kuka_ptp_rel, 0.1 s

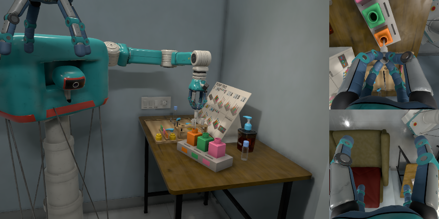R joints 110 63 -82 71 -68 106 123, 513 -319 1215, 0 0 -100, 0 100 0, 126, tips 0 -73 123, 72 0 123, 0 72 123, -72 0 123. L joints 61 69 -52 94 -93 94 -55, 481 379 971, -2 -1 -100, -3 -100 1, 11, tips 0 12 123, 12 0 123, 0 -12 122, -13 0 124. Torso joints 459. Base. Camera 895 -562 1222, -51 82 -26, 84 53 3

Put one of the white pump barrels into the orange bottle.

R: PTP_REL {A1 -0.01, A2 -0.02, A3 -0.01, A4 -0.05, A5 -0.01, A6 0.00, A7 -0.03}
L: PTP_REL {A1 -1.04, A2 -0.54, A3 -0.53, A4 -0.27, A5 -0.93, A6 -1.29, A7 -0.13}
L: GRIP(0.0)
